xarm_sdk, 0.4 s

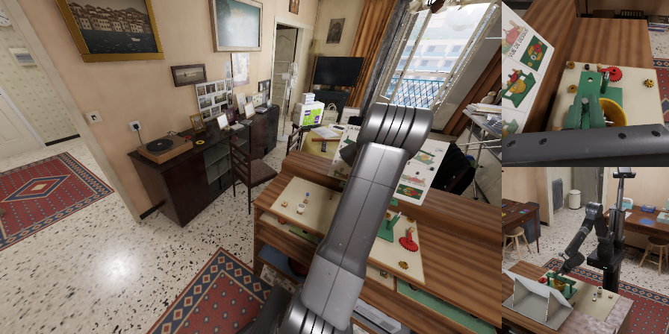R 668 -99 179, 17 -69 -70, -97 -24 0, 9. Base. Camera -95 50 687, 68 47 -57, 57 -82 0
arm.set_servo_cartesian([668.0, -98.9, 179.1, -179.8, -45.6, -76.4])
arm.set_gripper_position(72)
base.move(0.0, 0.0, 0.0)

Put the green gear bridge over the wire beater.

arm.set_servo_cartesian([635.3, -133.1, 171.9, -180.0, -45.5, -76.3])
arm.set_gripper_position(0)
